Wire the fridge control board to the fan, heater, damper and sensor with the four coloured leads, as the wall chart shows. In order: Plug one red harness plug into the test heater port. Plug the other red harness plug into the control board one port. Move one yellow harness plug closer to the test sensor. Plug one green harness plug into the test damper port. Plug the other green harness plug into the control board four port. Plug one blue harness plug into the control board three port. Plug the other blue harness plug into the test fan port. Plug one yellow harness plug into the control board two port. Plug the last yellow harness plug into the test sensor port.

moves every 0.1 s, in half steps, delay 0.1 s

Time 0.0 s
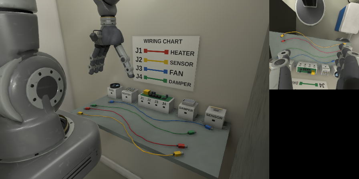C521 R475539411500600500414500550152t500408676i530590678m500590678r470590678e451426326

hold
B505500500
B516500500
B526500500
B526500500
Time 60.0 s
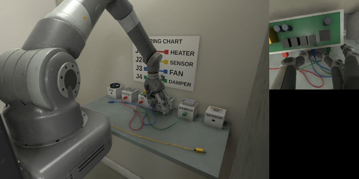C521 R527604460507599510569503428009t500482675i530595677m500515677r470595676e473467402

R515500520
R517500521t500525488m500463479
R517500523
hold
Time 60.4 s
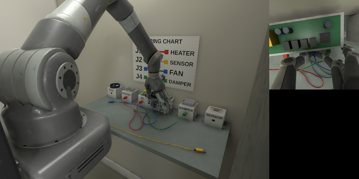C521 R528604461507599510569503428009t500483675i530595677m500515677r470595676e473468403

hold
R511500510
R506500503
R502500498
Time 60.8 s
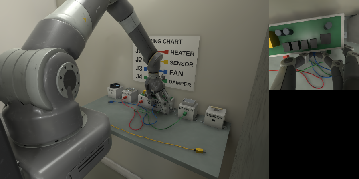C521 R528604461507599510569503428009t500483675i530595676m500514677r470595676e473467403

R501500496
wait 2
R502500500t500519492m500471486
Rt500507497m500490496
R502498500t500499500m500501500
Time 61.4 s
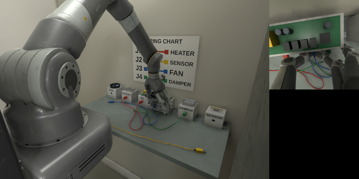C521 R528604461507599511569503428009t500482675i530595676m500514677r470595676e473467402

R500494500t500498500m500502500
R496480497t500497500m500503500
R489464494t500497500m500503500
R474456500498504502500i500507497m500504500r500507497
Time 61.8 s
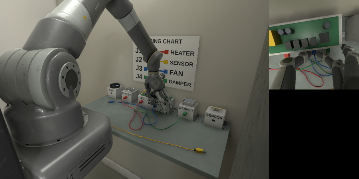C521 R528601460507599511569503428015t500479675i530595676m500517677r470595676e472465402

R460458514495506503500t500497500i500517491m500504500r500517491
R439464534493510505500i500521487r500517490
R418472547493514507500i500518487m500502501r500515490
R403484553491514507500i500514489r500512491
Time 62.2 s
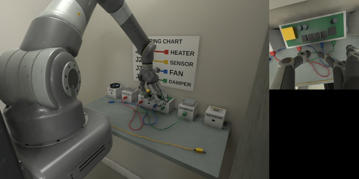C521 R516592465505600507564502423022t500477675i530612667m500521677r470610668e465462400

R399492556491516507500i500510492r500512490
R399498558493516509500r500509493
R399500558492516511500t500499501r500506495
R399500558492516511500i500501499
